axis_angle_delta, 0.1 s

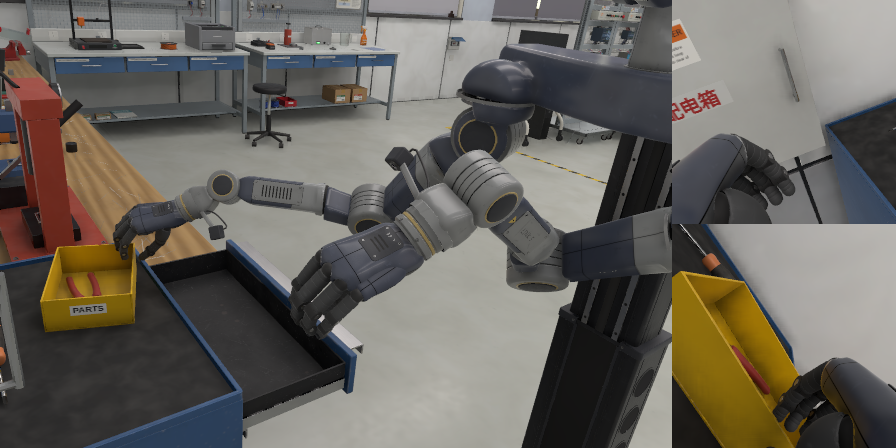R 557 -668 170, 31 -38 -87, 94 -4 35, 21, tips 15 29 124, 21 65 126, 4 65 125, -12 65 122, -28 68 109. L 512 -72 368, 24 -35 -91, -97 -6 -23, 26, tips 15 -27 124, 21 -68 125, 4 -67 125, -12 -68 122, -27 -70 109. Camera 837 382 729, -55 -73 -41, -82 57 8

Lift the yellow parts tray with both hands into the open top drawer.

right position: 0.0 0.1 -1.3; rotation: 0.72 0.69 0.05 0.1; gripper: 1.7; thumb: 0.0 0.4 0.0; index: 0.0 -0.5 0.0; middle: 0.0 -0.4 0.0; ring: 0.0 -0.5 0.0; little: 0.0 -0.4 0.0
left position: 0.0 0.0 0.0; rotation: 0.02 0.92 0.40 0.1; gripper: 2.6; thumb: 0.0 0.0 0.0; index: 0.0 0.0 0.0; middle: 0.0 0.1 0.0; ring: 0.0 0.0 0.0; little: 0.0 0.0 0.0
